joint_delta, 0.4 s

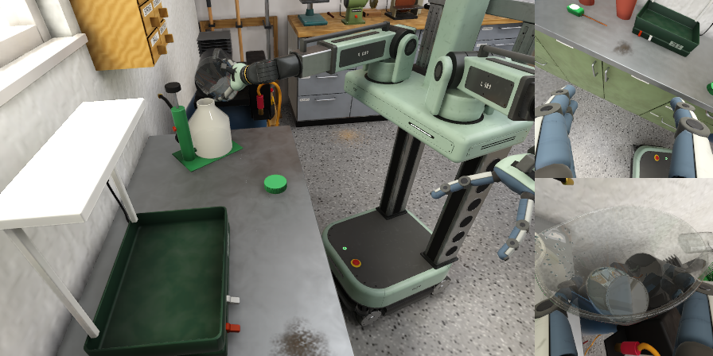R joints -8 90 93 -70 -72 121, 662 -308 1119, 42 -84 -33, -43 -51 74, 109, tips 0 -67 146, 12 60 147, -12 58 147. L joints 64 99 8 44 -80 33, 416 540 1102, 74 -4 -68, 7 -99 14, 126, tips 0 75 145, 12 -74 147, -12 -74 147. Torso joints 691. Camera 896 791 1537, -27 -74 -62, -93 37 -4

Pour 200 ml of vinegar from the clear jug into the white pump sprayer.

R500500500499499500485t500544500i500468500m500469499
